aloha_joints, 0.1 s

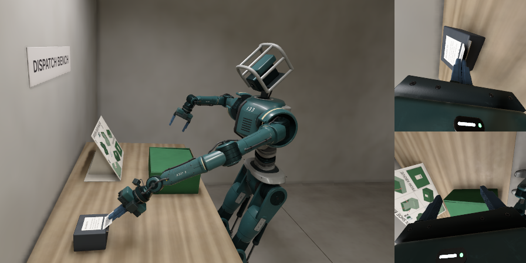R joints 121 99 -121 121 -104 70 -64, 395 -443 237, 41 -1 -91, -91 2 -41, 90. L joints 78 28 -116 39 85 -15 -62, 745 341 100, 75 0 -67, -67 0 -75, 0. Torso joints 448. Base. Camera 677 1237 733, -24 -93 -29, -97 21 10
[1.355, 0.493, -2.023, 0.672, 1.490, -0.268, -1.077, 0.00, 2.120, 1.735, -2.119, 2.108, -1.823, 1.229, -1.125, 0.82, 0.448, 0.000, 0.000, 0.000]

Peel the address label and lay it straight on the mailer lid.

[1.370, 0.502, -2.026, 0.693, 1.478, -0.281, -1.062, 0.00, 2.120, 1.737, -2.117, 2.109, -1.823, 1.230, -1.126, 0.82, 0.448, 0.000, 0.000, 0.000]
